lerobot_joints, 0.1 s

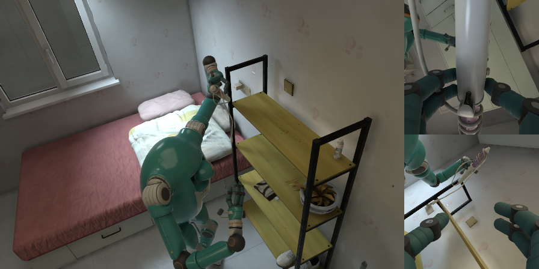R joints 31 31 0 108 145 -74 -27, 344 -110 1193, -29 87 39, 57 -18 81, 56, tips 0 -37 145, 12 36 146, -12 36 146. L joints 0 89 91 113 -35 89 69, 166 302 1408, 54 -77 -35, 82 37 45, 27, tips 0 22 145, 12 -22 146, -12 -22 147. Torso joints 484. Camera 654 -923 2219, -36 69 -63, 92 36 -13
{"right_j1.pos": 31.1, "right_j2.pos": 30.5, "right_j3.pos": 0.5, "right_j4.pos": 108.5, "right_j5.pos": 144.9, "right_j6.pos": -73.8, "right_j7.pos": -26.7, "right_grip.pos": 44, "right_thumb_x.pos": 0.0, "right_thumb_y.pos": -37.2, "right_thumb_z.pos": 145.3, "right_index_x.pos": 11.5, "right_index_y.pos": 35.8, "right_index_z.pos": 146.1, "right_middle_x.pos": -11.5, "right_middle_y.pos": 36.0, "right_middle_z.pos": 146.5, "left_j1.pos": -0.4, "left_j2.pos": 89.4, "left_j3.pos": 91.1, "left_j4.pos": 112.6, "left_j5.pos": -34.9, "left_j6.pos": 88.7, "left_j7.pos": 68.6, "left_grip.pos": 21, "left_thumb_x.pos": 0.0, "left_thumb_y.pos": 21.7, "left_thumb_z.pos": 144.8, "left_index_x.pos": 11.5, "left_index_y.pos": -22.1, "left_index_z.pos": 146.2, "left_middle_x.pos": -11.5, "left_middle_y.pos": -22.3, "left_middle_z.pos": 146.8, "t1.pos": 484.5}

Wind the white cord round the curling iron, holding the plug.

{"right_j1.pos": 31.1, "right_j2.pos": 30.5, "right_j3.pos": 0.5, "right_j4.pos": 108.5, "right_j5.pos": 144.9, "right_j6.pos": -73.8, "right_j7.pos": -26.7, "right_grip.pos": 44, "right_thumb_x.pos": 0.0, "right_thumb_y.pos": -36.7, "right_thumb_z.pos": 145.8, "right_index_x.pos": 11.5, "right_index_y.pos": 35.3, "right_index_z.pos": 146.2, "right_middle_x.pos": -11.5, "right_middle_y.pos": 36.0, "right_middle_z.pos": 146.4, "left_j1.pos": -3.0, "left_j2.pos": 85.4, "left_j3.pos": 89.6, "left_j4.pos": 117.6, "left_j5.pos": -36.5, "left_j6.pos": 91.8, "left_j7.pos": 72.8, "left_grip.pos": 10, "left_thumb_x.pos": 0.0, "left_thumb_y.pos": -1.7, "left_thumb_z.pos": 134.3, "left_index_x.pos": 11.5, "left_index_y.pos": -2.7, "left_index_z.pos": 139.1, "left_middle_x.pos": -11.5, "left_middle_y.pos": -1.8, "left_middle_z.pos": 139.4, "t1.pos": 484.5}
